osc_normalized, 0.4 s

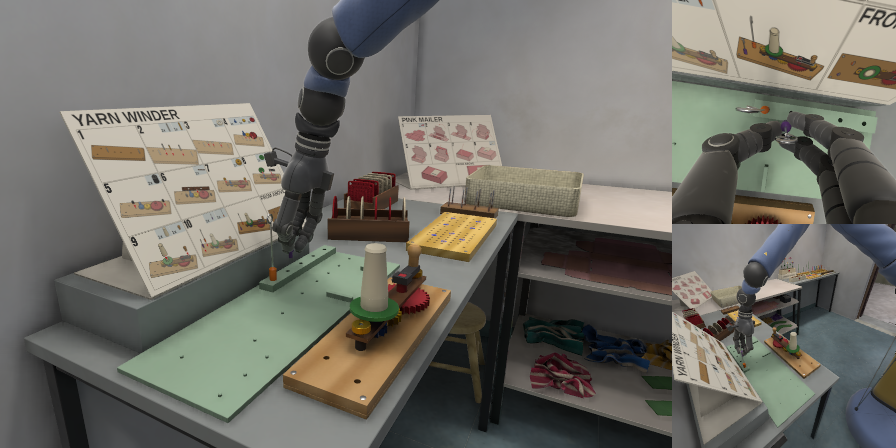R 713 -720 95, 25 -2 -97, -2 -100 2, 0, tips 0 -13 176, 15 13 178, -15 3 176. Base. Camera 320 -13 373, 38 -88 -29, -92 -39 0

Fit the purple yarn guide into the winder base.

[-0.124, 0.140, 0.100, 0.013, 0.006, -0.465, 1.00, 0.000, 0.013, -0.006, 0.000, -0.006, -0.003, 0.000, -0.008, -0.004, 0.000, 0.000, 0.000]
